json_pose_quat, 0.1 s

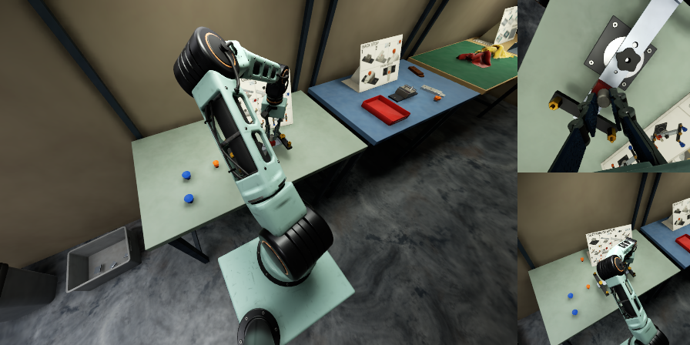R 508 -238 145, 0 -1 -100, 65 76 0, 21. Base. Head -27 55. Camera -16 102 719, 51 -26 -82, -46 -89 0
{"arm": {"position": [0.508, -0.238, 0.145], "rotation": [0.001, 0.349, 0.937, -0.002], "gripper": 0.021}, "base": [0.000, 0.000, 0.000], "head": [-0.474, 0.960]}

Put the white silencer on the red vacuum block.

{"arm": {"rotation": [0.001, 0.348, 0.937, -0.003], "gripper": 0.032}, "head": [-0.473, 0.960]}
